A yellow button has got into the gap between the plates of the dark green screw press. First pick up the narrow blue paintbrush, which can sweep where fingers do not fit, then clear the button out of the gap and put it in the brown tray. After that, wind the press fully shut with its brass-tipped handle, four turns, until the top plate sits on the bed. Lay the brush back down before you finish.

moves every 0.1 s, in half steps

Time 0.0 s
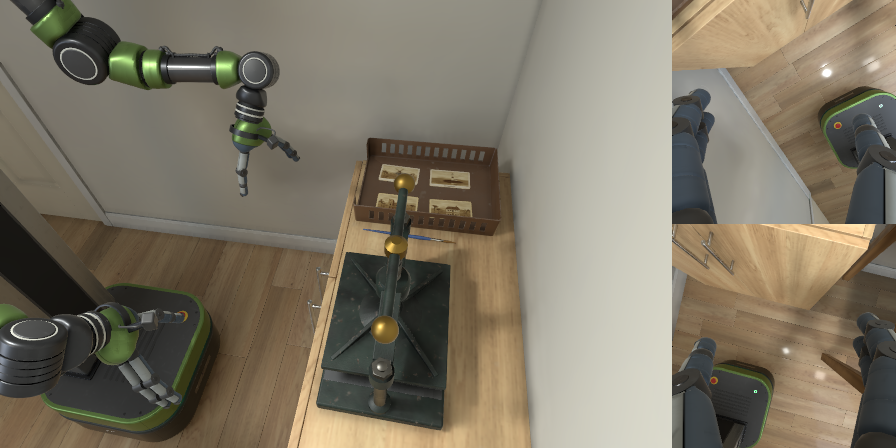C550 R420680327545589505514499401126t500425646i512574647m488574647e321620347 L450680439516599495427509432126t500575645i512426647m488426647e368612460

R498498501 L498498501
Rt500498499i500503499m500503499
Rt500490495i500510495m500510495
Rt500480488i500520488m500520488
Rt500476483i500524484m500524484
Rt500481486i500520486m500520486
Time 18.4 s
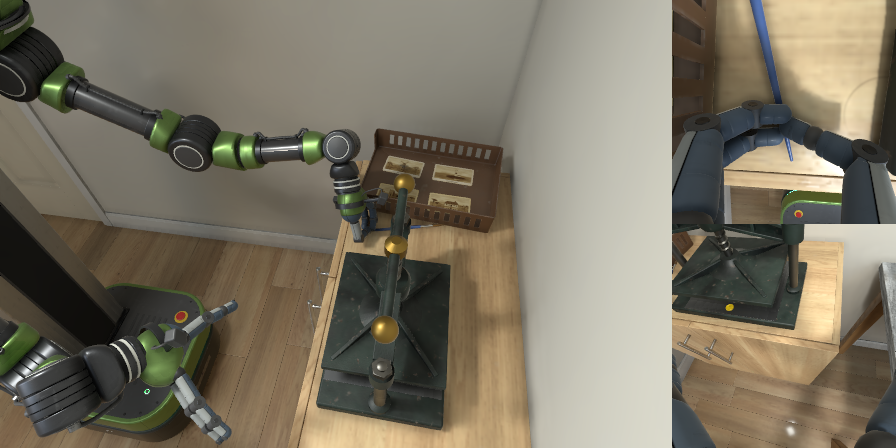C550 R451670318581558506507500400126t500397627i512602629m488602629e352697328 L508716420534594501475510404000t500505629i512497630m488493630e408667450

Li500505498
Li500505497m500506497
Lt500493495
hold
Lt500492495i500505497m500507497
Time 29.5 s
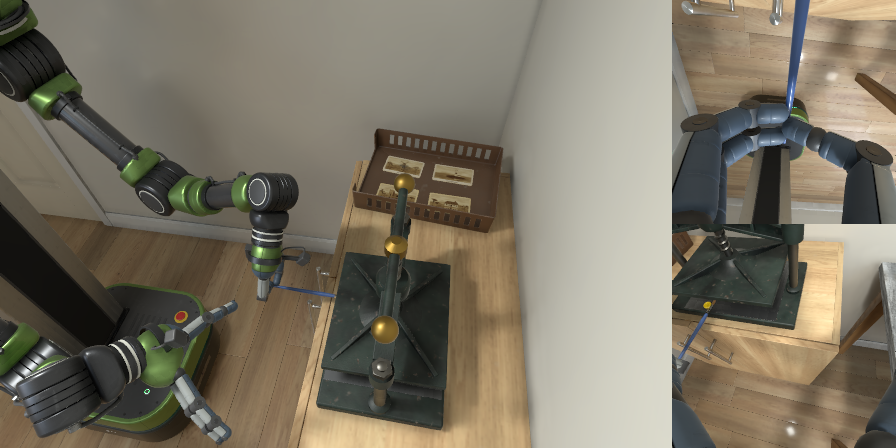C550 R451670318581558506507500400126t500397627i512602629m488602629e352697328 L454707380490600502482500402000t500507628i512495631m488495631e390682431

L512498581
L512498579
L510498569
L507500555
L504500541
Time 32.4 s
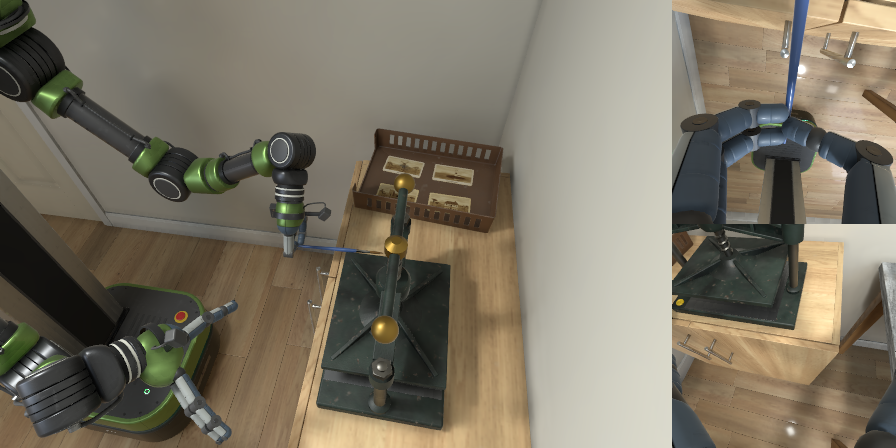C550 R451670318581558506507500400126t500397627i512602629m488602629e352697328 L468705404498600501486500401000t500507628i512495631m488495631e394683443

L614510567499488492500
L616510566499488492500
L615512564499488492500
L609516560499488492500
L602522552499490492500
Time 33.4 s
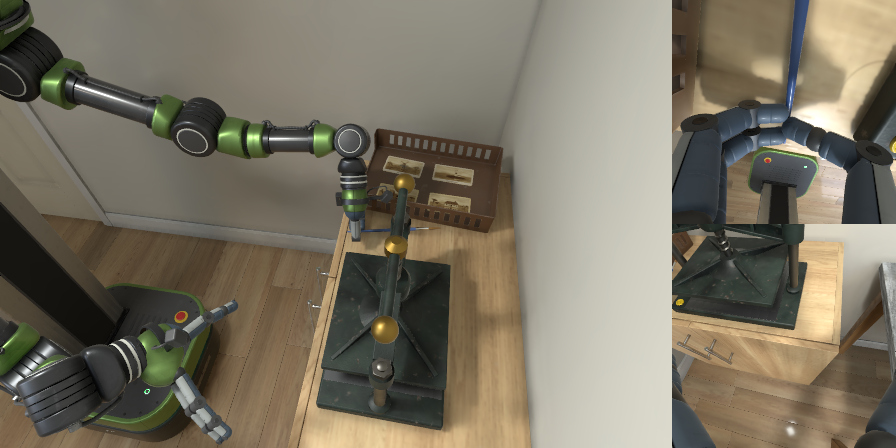C550 R451670318581558506507500400126t500397627i512602629m488602629e352697328 L501714419503600500496500400000t500507628i512495631m488495631e414654450

L504514501
L500508500
Lm500516487
hold
hold
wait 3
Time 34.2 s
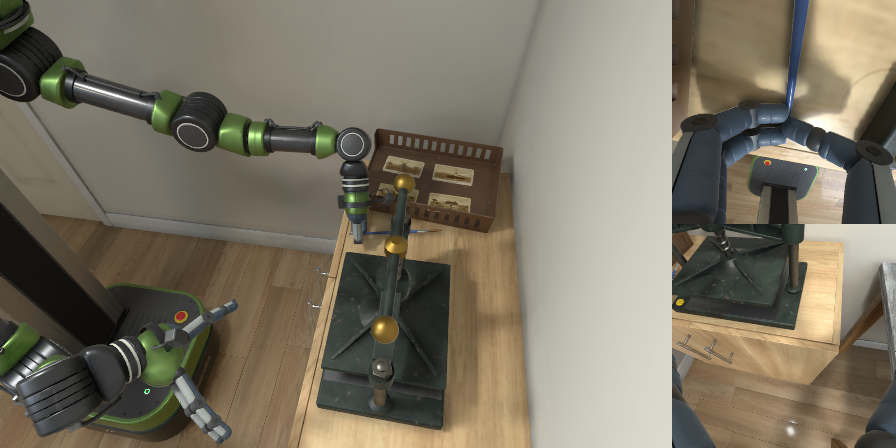C550 R451670318581558506507500400126t500397627i512602629m488602629e352697328 L503716419504600500496500400000t500507628i512495631m488495631e416650449

L492496501
hold
hold
hold
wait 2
Lt500491494i500508496m500509494
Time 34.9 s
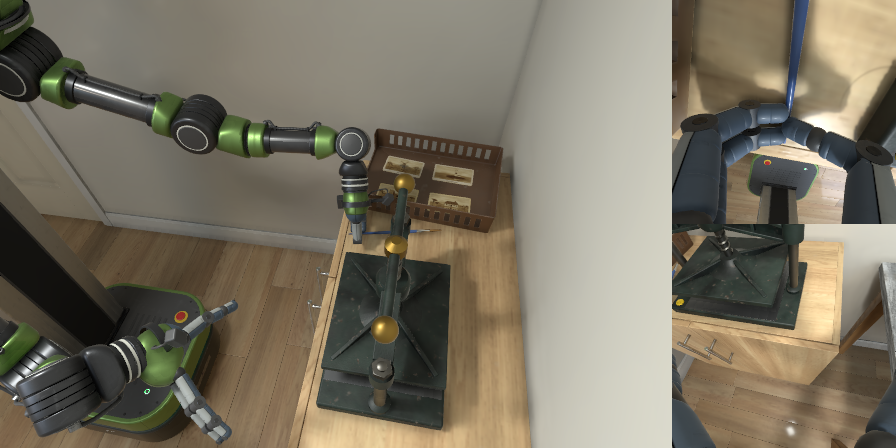C550 R451670318581558506507500400126t500397627i512602629m488602629e352697328 L502716419504600500496500400000t500507628i512495631m488495631e415652450

Lt500501500i500501500m500501500
Lt500502500i500499500m500498500
Lt500503500i500497500m500497500
Lt500504500i500495500m500495500
Lt500512501i500487500m500487500
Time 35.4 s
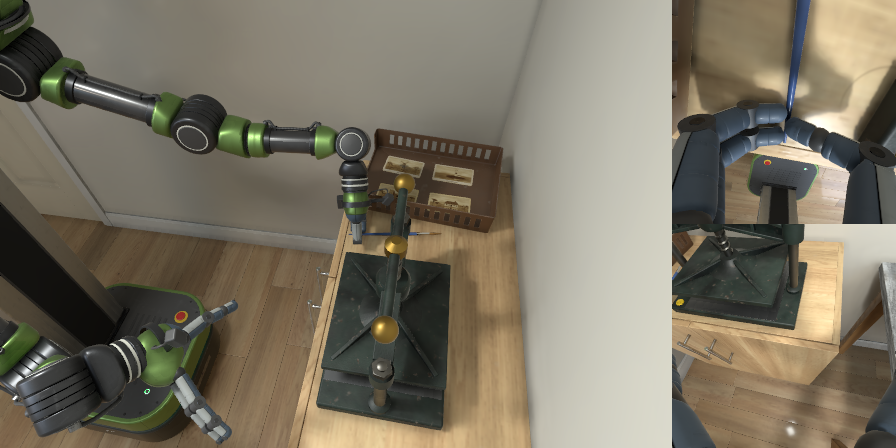C550 R451670318581558506507500400126t500397627i512602629m488602629e352697328 L502716419504600500496500400000t500510628i512493631m488493631e415652450

Lt500513501i500485500m500485500
hold
hold
hold
hold
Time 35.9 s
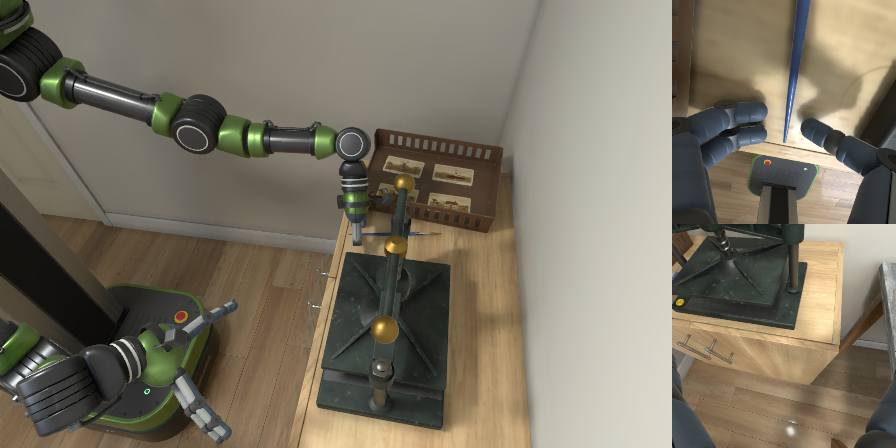C550 R451670318581558506507500400126t500397627i512602629m488602629e352697328 L502716419504600500496500400028t500523629i512478631m488478631e415652450

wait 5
L494492502
L494482502
L491470499
L488458496
L486454490499506498500
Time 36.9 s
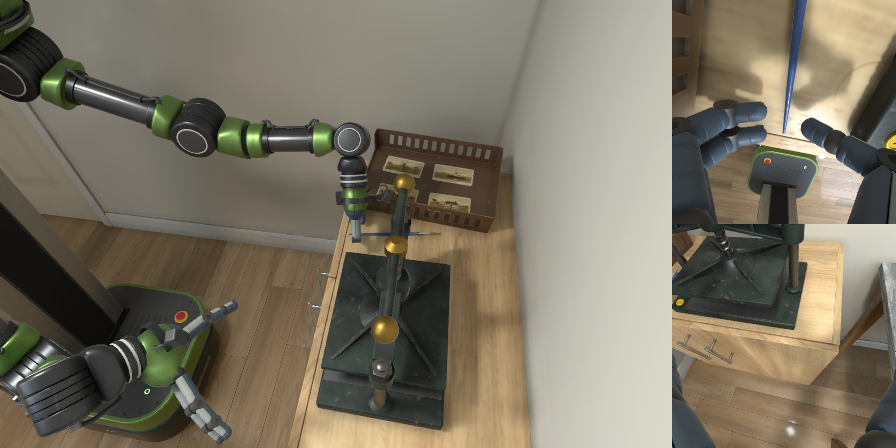C550 R451670318581558506507500400126t500397627i512602629m488602629e352697328 L501712419504600500496500400028t500523629i512478631m488478631e414654450

L484460485499518492500
L484470478498530488500
L483478472496538484500
L484482468496542482500
L481484466496544482500
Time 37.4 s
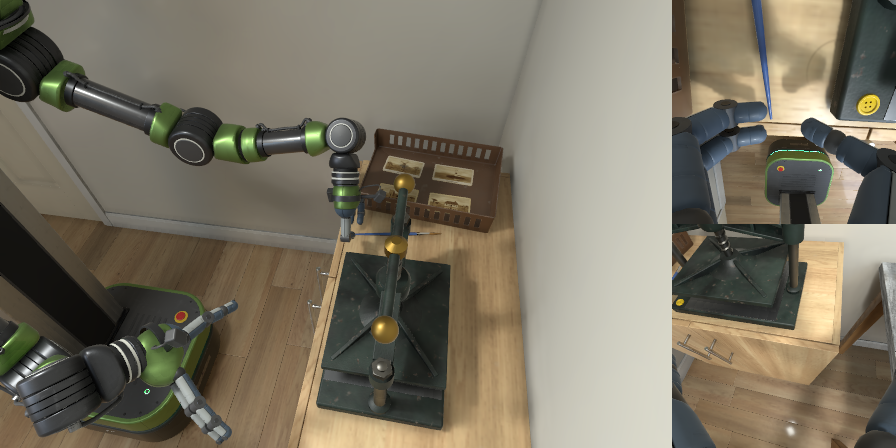C550 R451670318581558506507500400126t500397627i512602629m488602629e352697328 L499707414511599497478500402028t500523629i512478631m488478631e412659448

L483484466496544482500
L481486466496544482500
L483486464496544482500
L483486464496544482500
L483486466498542482500
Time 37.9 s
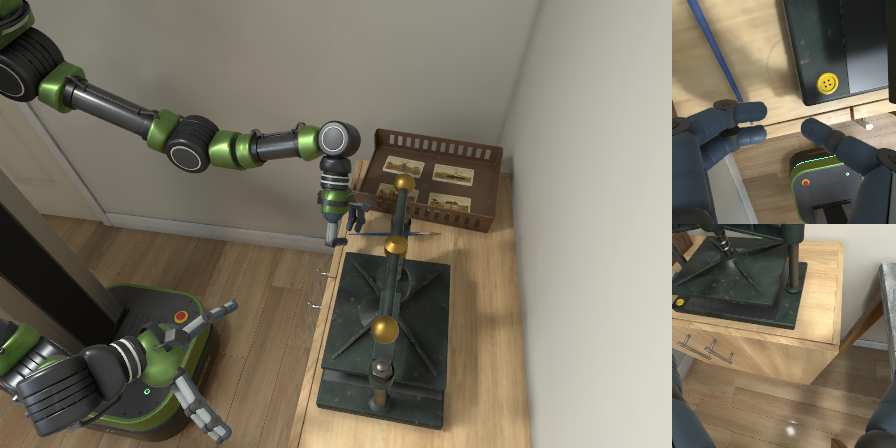C550 R451670318581558506507500400126t500397627i512602629m488602629e352697328 L497704407522597489448502414028t500523629i512478631m488478631e409662446

L483486466498542482500
L487488464496540482500
L494492460496538484500
L501500457498530488500
L510508456
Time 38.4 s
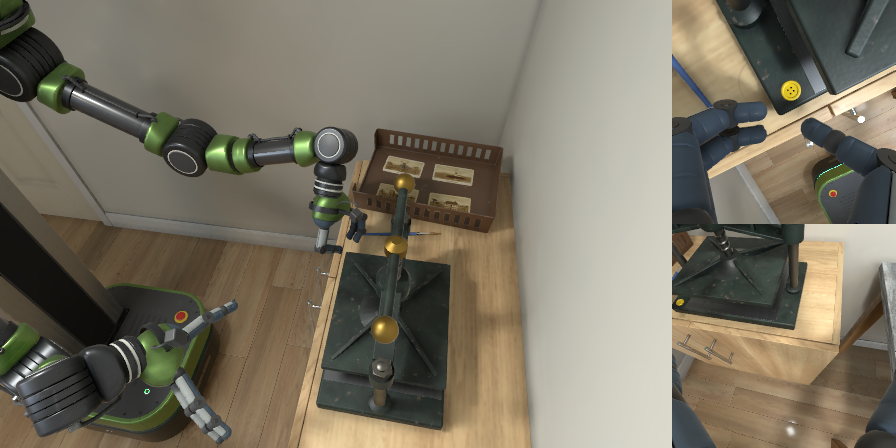C550 R451670318581558506507500400126t500397627i512602629m488602629e352697328 L496703399528594481430507429028t500523629i512478631m488478631e409663443

L510510464
L508506476
hold
hold
hold
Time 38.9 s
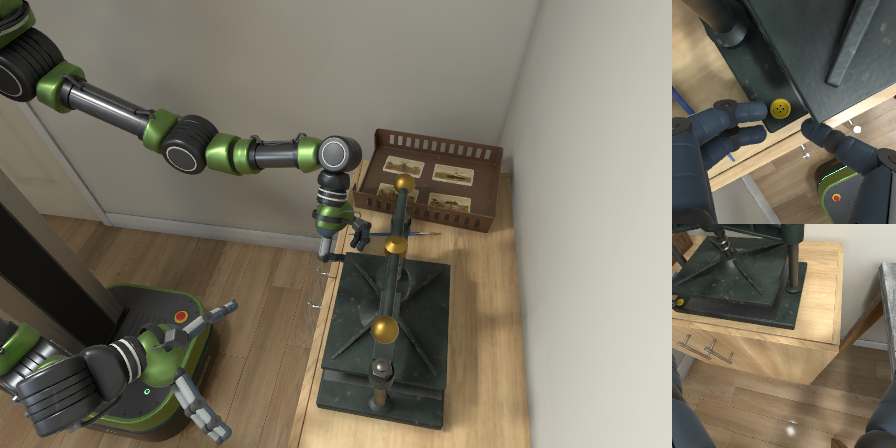C550 R451670318581558506507500400126t500397627i512602629m488602629e352697328 L497704395529594480428508431028t500523629i512478631m488478631e410658440

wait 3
L499498503
hold
hold
L499500503
hold
hold
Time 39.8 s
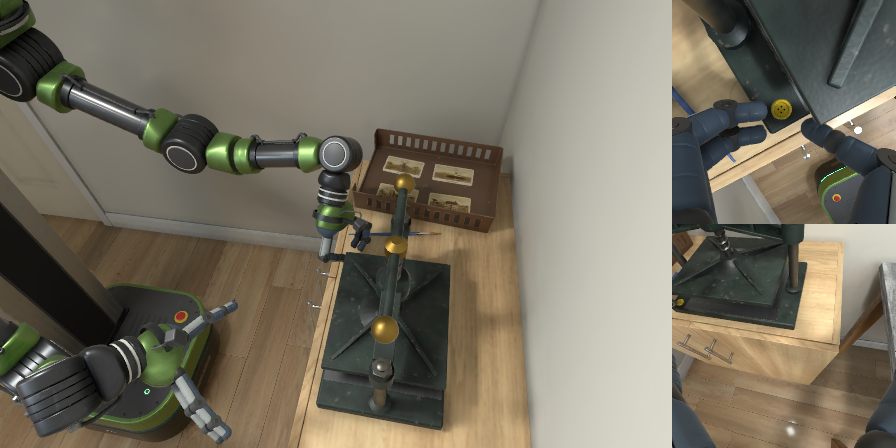C550 R451670318581558506507500400126t500397627i512602629m488602629e352697328 L498704395529594480428508431028t500523629i512478631m488478631e411658440

hold
L506506498
L513516495498500501500
L515520495
L511520496
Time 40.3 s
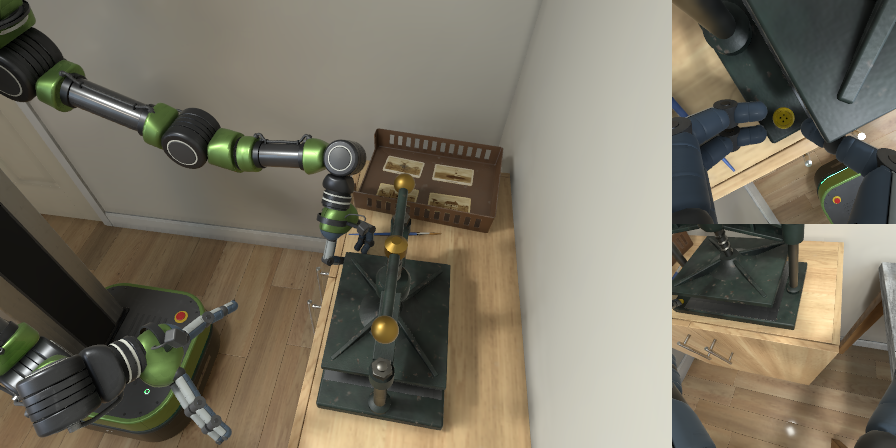C550 R451670318581558506507500400126t500397627i512602629m488602629e352697328 L499706394528594480428507431028t500523629i512478631m488478631e412654440

L506518498
L502514499
L500510500
L498504501
Lm500499500
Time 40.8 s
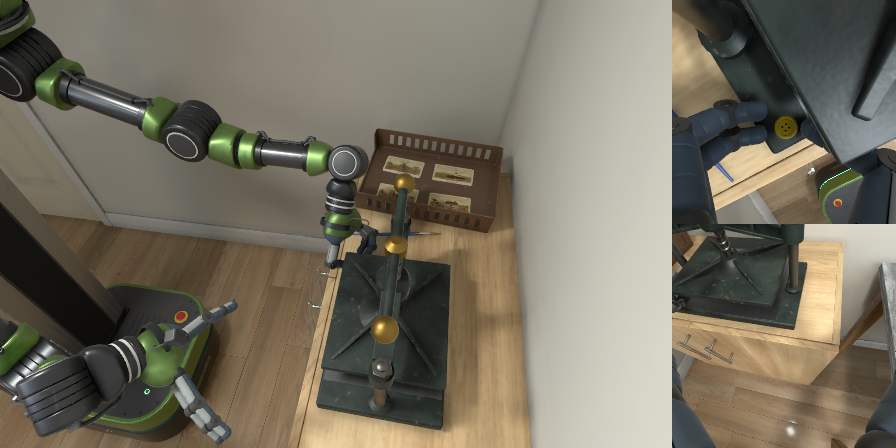C550 R451670318581558506507500400126t500397627i512602629m488602629e352697328 L501709393528594480428507431028t500523629i512478631m488479631e414648439

Lm500499500
hold
Lt500501501
Lt500497501i500505500m500504501
Lt500496501
Lt500496500i500505499m500505500
Lt500495500i500505500m500505500
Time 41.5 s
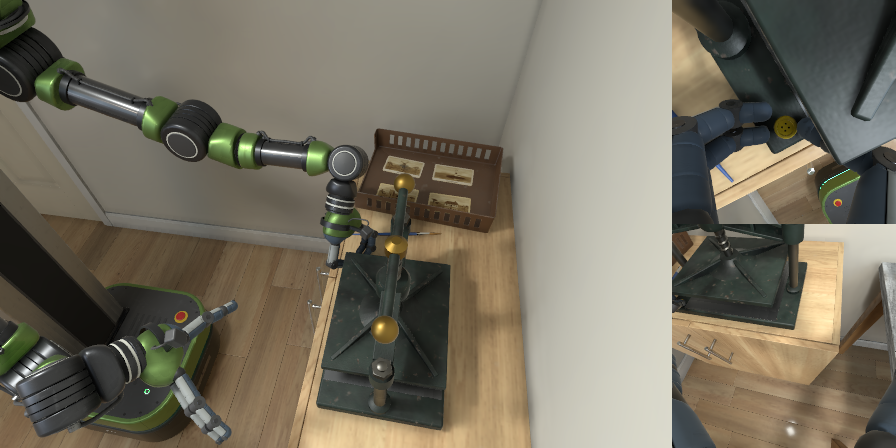C550 R451670318581558506507500400126t500397627i512602629m488602629e352697328 L501709393528594480428507431022t500520629i512482631m488481631e414648439

Lt500495500i500505500m500505500
Lt500495500i500505500m500505500
Lt500495501i500505500m500504501
Lt500495500i500505500m500500501
Lt500500499i500505500
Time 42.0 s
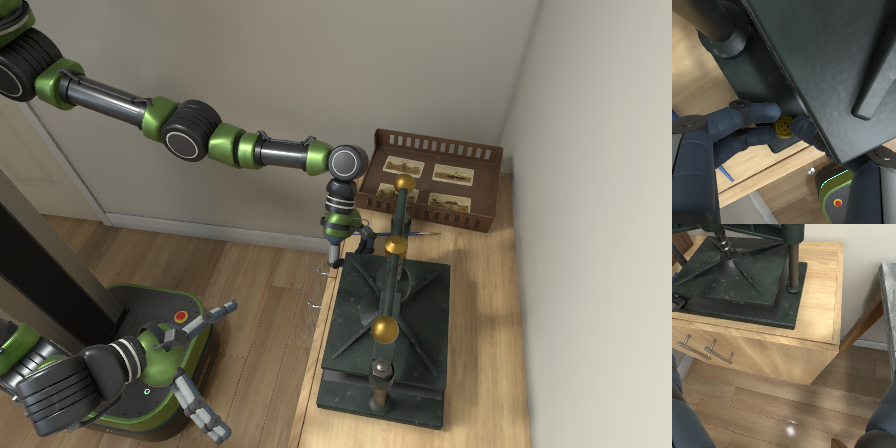C550 R451670318581558506507500400126t500397627i512602629m488602629e352697328 L501709393528594480428507431010t500514630i512488631m488485631e414648439

Lt500501499i500505500
Li500505500
L494500502t500497499i500500499m500501499
Lt500495498i500500498m500503499
hold
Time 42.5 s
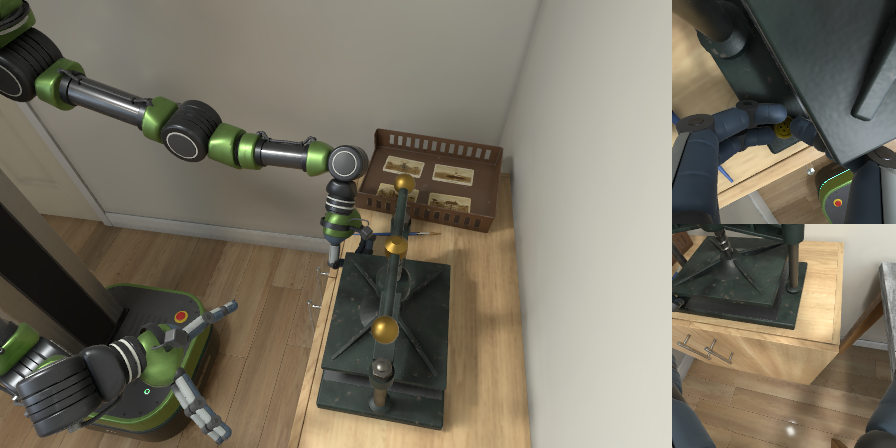C550 R451670318581558506507500400126t500397627i512602629m488602629e352697328 L501709393528594480428507431008t500514629i512493629m488485630e414648439

hold
hold
L496496501
L497490503
L496482508497500499500
L497472514497498497500t500497499i500499501m500503499
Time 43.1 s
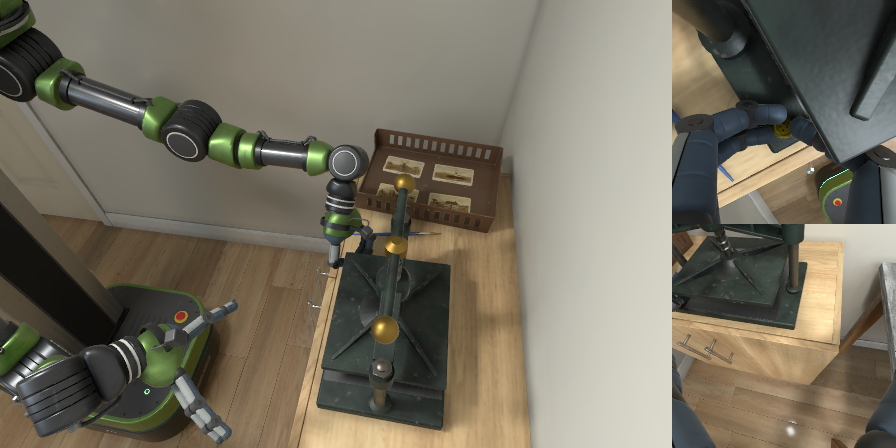C550 R451670318581558506507500400126t500397627i512602629m488602629e352697328 L501708393528594480428507431007t500513629i512493629m488484631e414648439

L493464528495496493500t500498499
L490458544494492489500
L491454557493488488500
L496454565491484486500
L508454574490476484500
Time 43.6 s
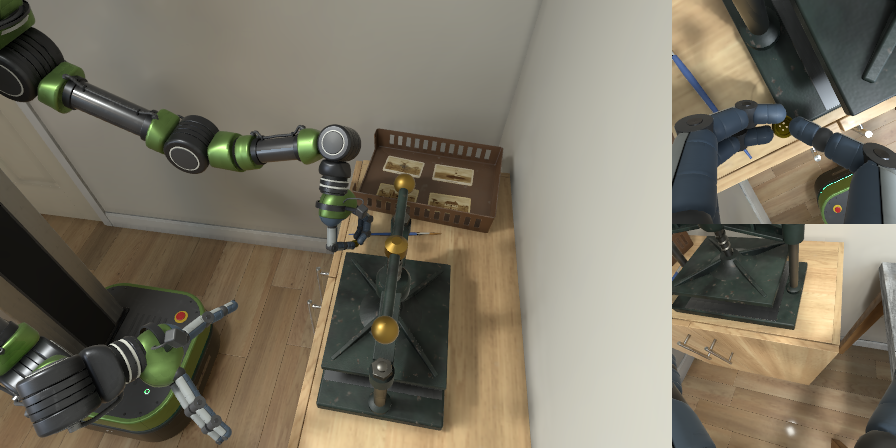C550 R451670318581558506507500400126t500397627i512602629m488602629e352697328 L501701401535591478432508427008t500513629i512493630m488484631e409663445

L521456580489466483500
L529458585489460483500
L536462587489456483500
L537466589489456483500
L539470590491454482500
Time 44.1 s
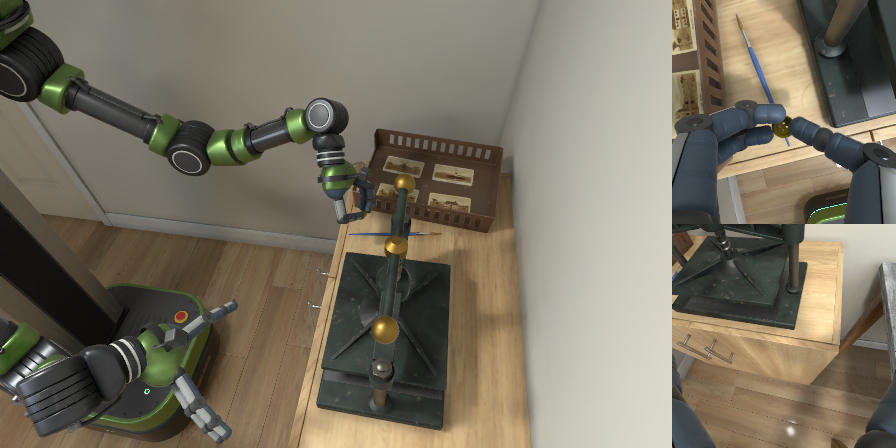C550 R451670318581558506507500400126t500397627i512602629m488602629e352697328 L507693417550585482454509412008t500513629i512493630m488484631e405671453

L545476599492454484500
L550480607495454485500
L556488618498454488500
L559494626500452489500
L562500629501452491500
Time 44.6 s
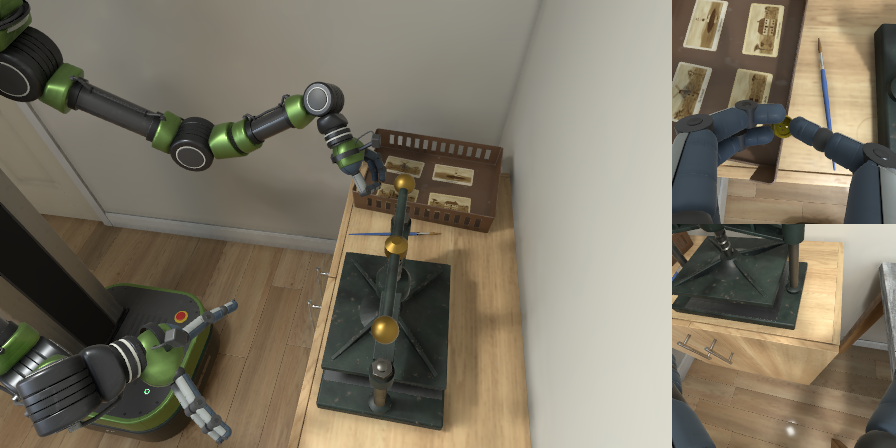C550 R451670318581558506507500400126t500397627i512602629m488602629e352697328 L517690437561579497483509402008t500513629i512493630m488484631e404673460

L562506629501454491500
L561520614502458493500
L560538595502464493500t500498500m500504498
L554560566502476495500
L549578540t500498499i500501500m500505497
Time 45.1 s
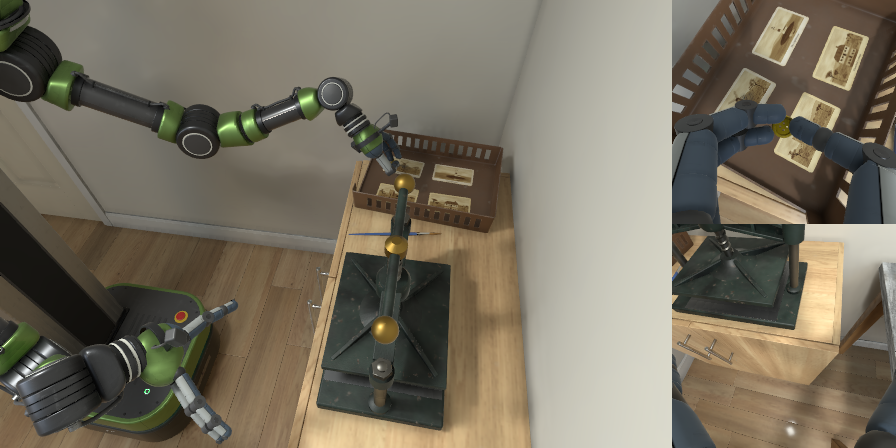C550 R451670318581558506507500400126t500397627i512602629m488602629e352697328 L529695459563577514510510401008t500513630i512493630m488484631e408668466

L543586518t500497498
L537586508t500496498
L527570503
L516550503
L506534500
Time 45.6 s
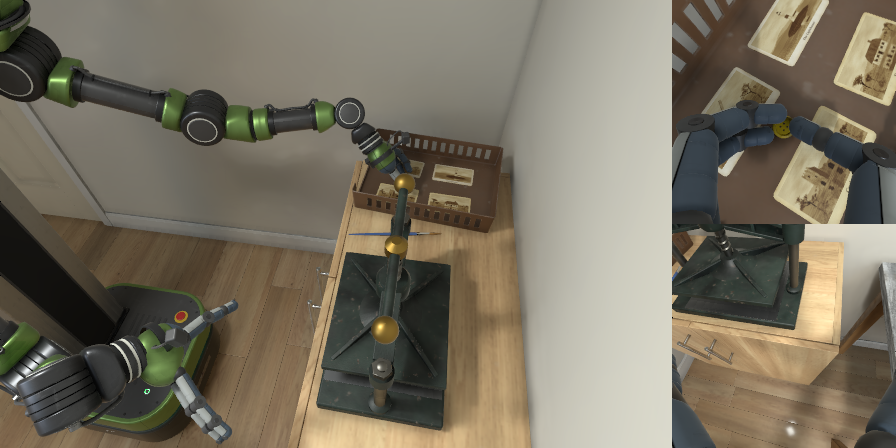C550 R451670318581558506507500400126t500397627i512602629m488602629e352697328 L537710461563576516512510401007t500513630i512494630m488485630e413659466

L500522500t500497498
L498512501t500498499i500499500m500504499
hold
hold
hold
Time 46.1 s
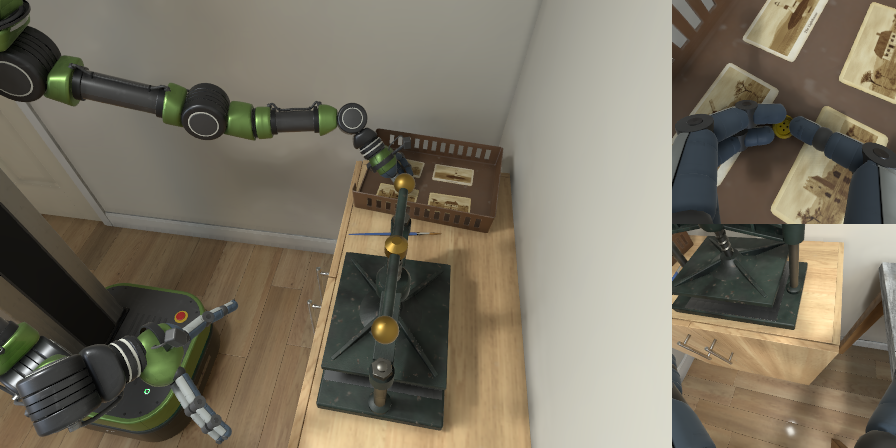C550 R451670318581558506507500400126t500397627i512602629m488602629e352697328 L537713461563576516512510401008t500513630i512493630m488485631e414655466

hold
R498498501
hold
L493498498
hold
hold
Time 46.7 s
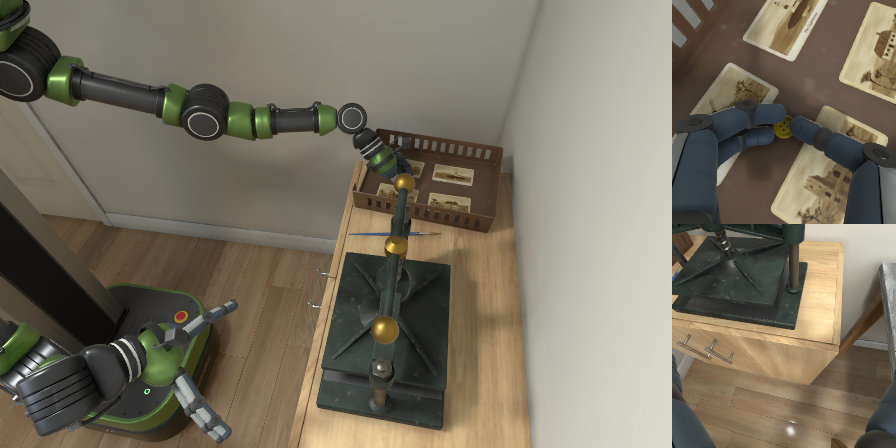C550 R451670318581558506507500400126t500397627i512602629m488602629e352697328 L537713461563576516512510401008t500513630i512493630m488485631e414656466

hold
hold
R512484509493506498500 Lm500503499
R528470518486512497500 Lt500499500m500501500
R547448530477518496500 Lt500501500i500499500m500499500
R561436539469524496500 L496496499t500503500i500497500m500498500
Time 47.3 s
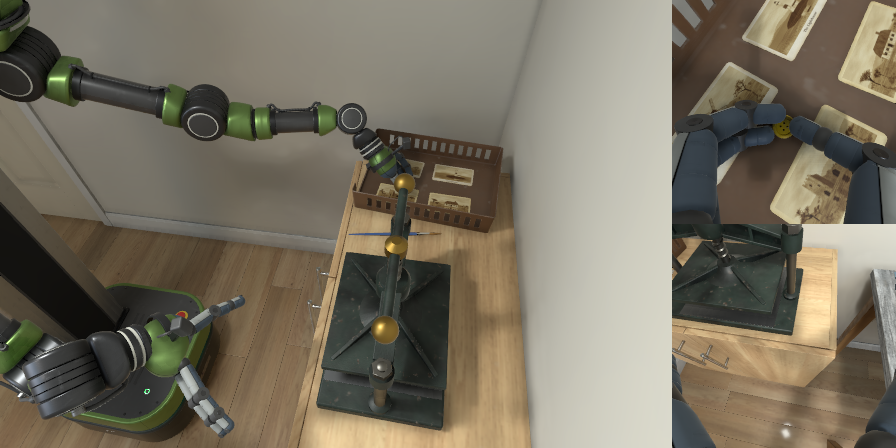C550 R454667320582557501504496400126t500397627i512602629m488602629e355695330 L537713461563576516512510401008t500513630i512493630m488485631e414656466

R570426545464528496500 L494488500t500504500i500496500m500496500
R575420547463530497500 L489472500t500505500i500495500m500495500
R575418547462530495500 L478438499t500505500i500491501m500495500
R575418547464530494500 L466406500m500499500
R574420545464530494500 L449382500t500502499
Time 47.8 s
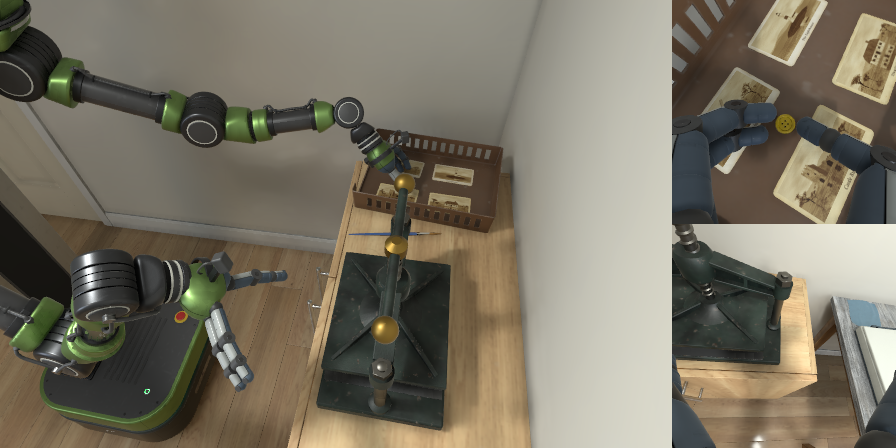C550 R469652328580552470484471406126t500397627i512602629m488602629e370687340 L535707461563576515512510401021t500520630i512484631m488479631e411662466

R574420545462530495500 L432374499499498498500i500497500
R574420545462530495500 L408386498497500491500
R577424548462530495500 L386404497492500484500
R580434556466526495500 L366424496490500478500
R583450563473520497500 L360436496489500476500
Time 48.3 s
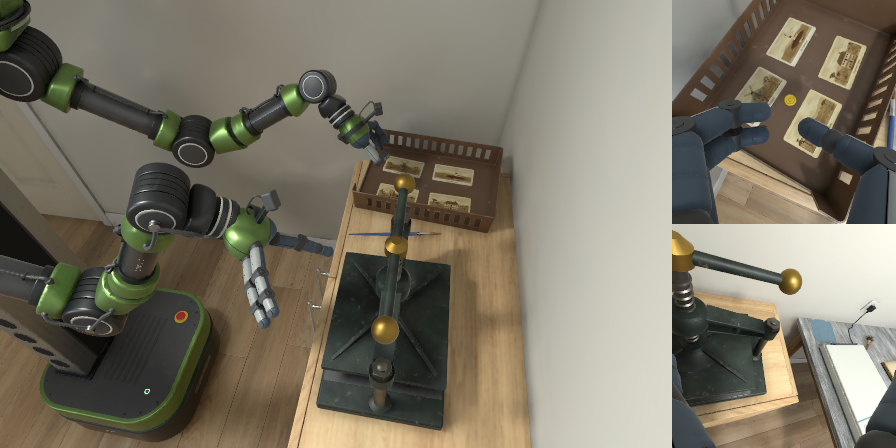C550 R484638336573539444466450420126t500397627i512602629m488602629e383674354 L519686461568572513513506401023t500520629i512481631m488481631e399680466

R579470565482512498500 L369448497490500478500
R571488559 L390460496491502482500
R549498540 L426474495
L458486496497500492500
R509502507 L482492496499500496500
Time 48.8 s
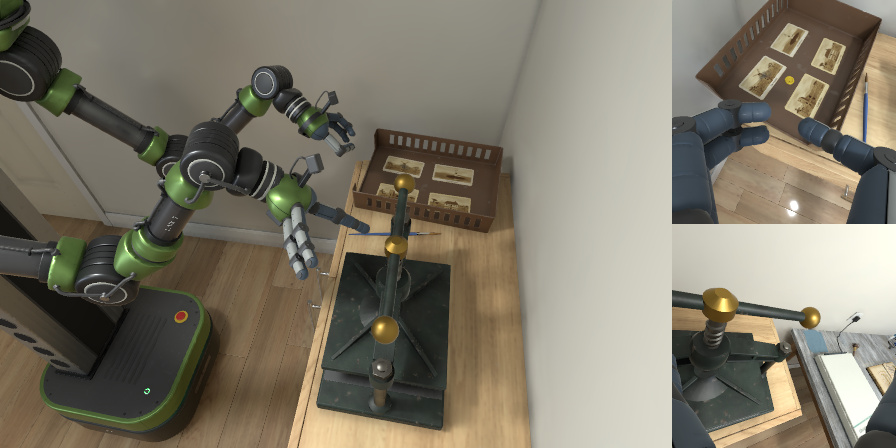C550 R496634346570534437461445426126t500397627i512602629m488602629e388665362 L500679460575565509513500401023t500520629i512481631m488481631e385693467

L493496498
hold
hold
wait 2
R496498495 L499498498
L501498497
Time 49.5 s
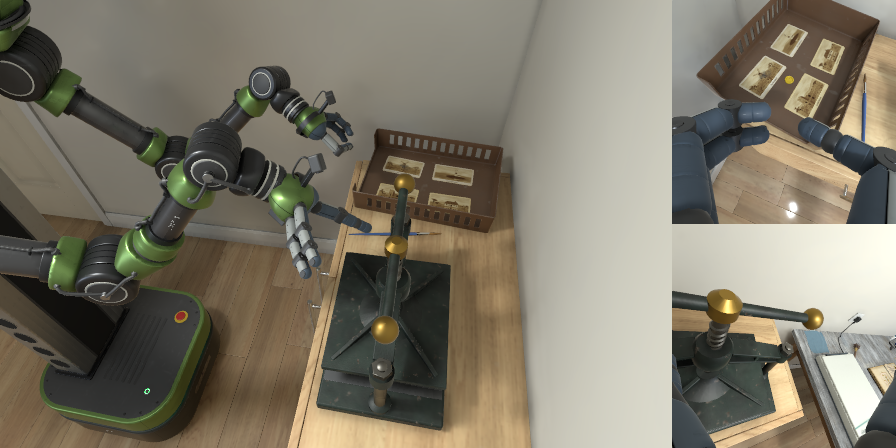C550 R497634347570534438461445426126t500397627i512602629m488602629e388665362 L499678460576564509513499401023t500520629i512481631m488481631e385693467

hold
hold
hold
hold
R517500517
R540500534
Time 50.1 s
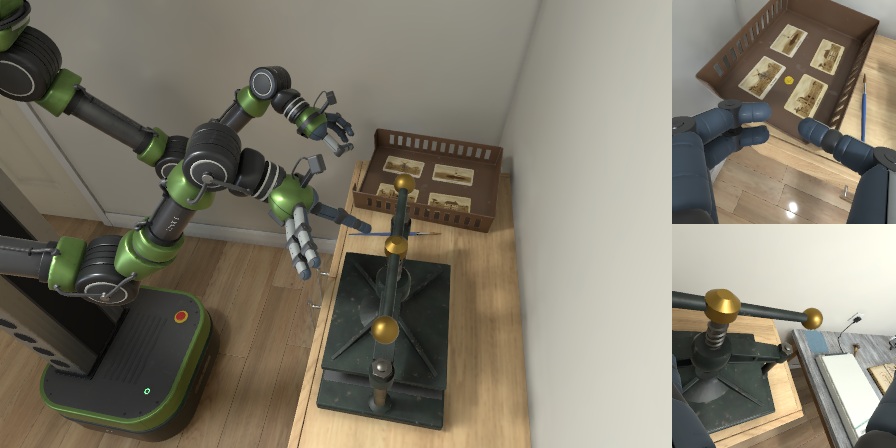C550 R497634346570534438461445426126t500397627i512602629m488602629e388665362 L500679460576564509513499401023t500520629i512481631m488481631e385693467

R570500547
R590498544
R611498523
R622498496
R620498461
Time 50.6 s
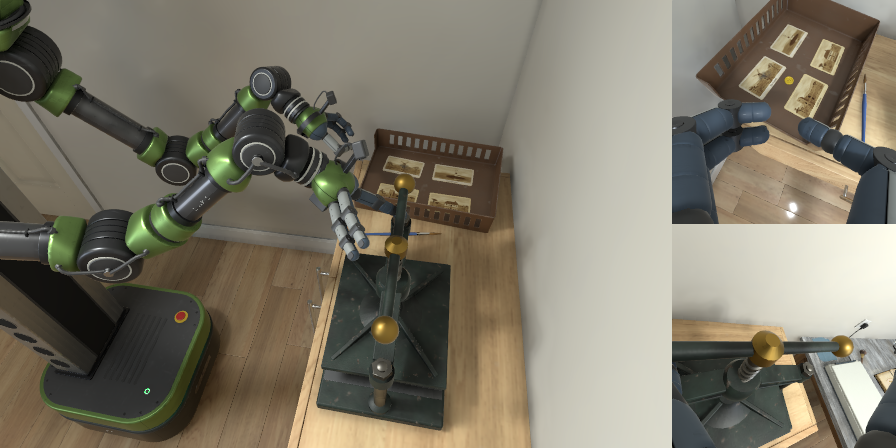C550 R515635353570534437462444427126t500396626i512602629m488602629e395650366 L500679460576564509513499401023t500520629i512481631m488481631e385693467

R610494428
R584496397
R556498373t500501501
R517498355
R482500347t500502502
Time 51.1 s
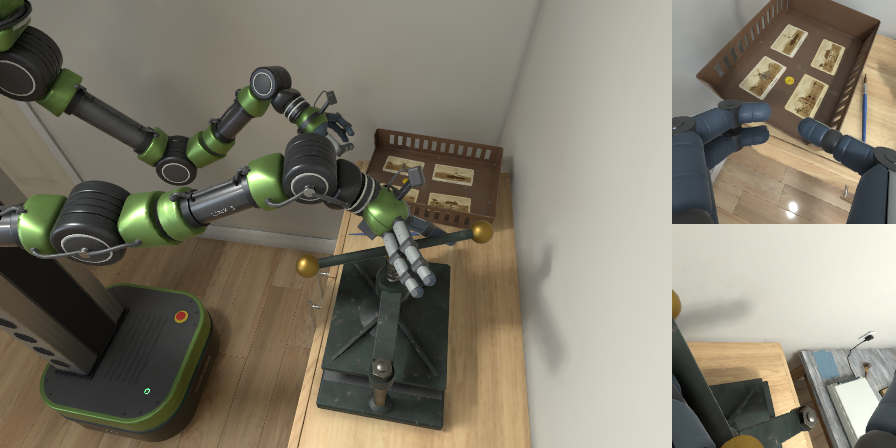C550 R532635337570534438462444427126t500395625i512602629m488602629e401626356 L500679460576564509513499401023t500520629i512481631m488481631e385693467

R444502352
R412506368t500503503 L497496497
R383508402
R362512437t500503503
R353514483t500503502 L497498499
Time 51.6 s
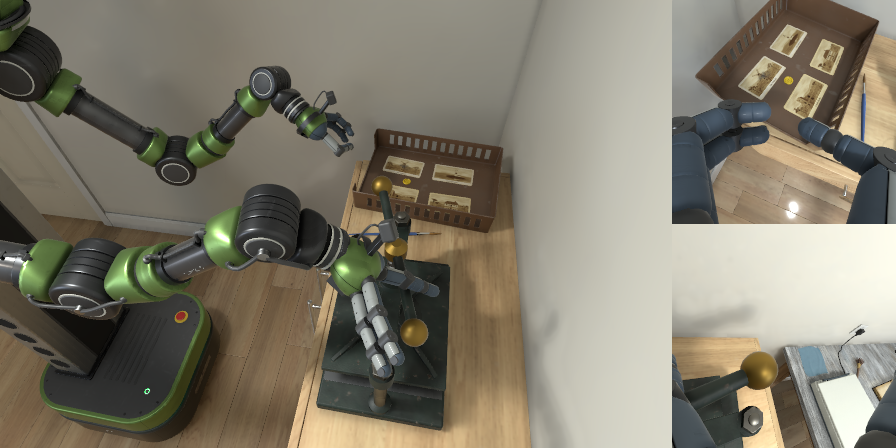C550 R518634314570534438460446426126t500397627i512602629m488602629e396648344 L500678460576564509512499401023t500520629i512481631m488481631e385693467

R353514524
R370514564
R391512599t500498498
R425510627
R460510647t500496497 L498498501
